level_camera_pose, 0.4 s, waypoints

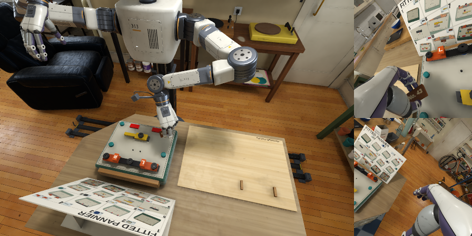R -468 321 591, 0 100 0, -21 0 -98, 96, tips 15 -12 123, 21 106 124, 4 106 125, -13 107 122, -28 104 102. L -56 626 419, 1 100 1, -34 0 94, 26, tips 15 -27 124, 24 -67 125, 6 -67 125, -10 -42 56, -22 -42 51. Base. Camera 772, 0 78 62, 100 1 0
R383580398500600500479500402096t500500500i500500500m500500500r500500500l500500500 L486656355501600501466500594026t500500500i500500500m500500500r500500500l500500500 B500500500

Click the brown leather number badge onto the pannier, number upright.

L459660343500600500509500600011t501489498i499506499m500505498
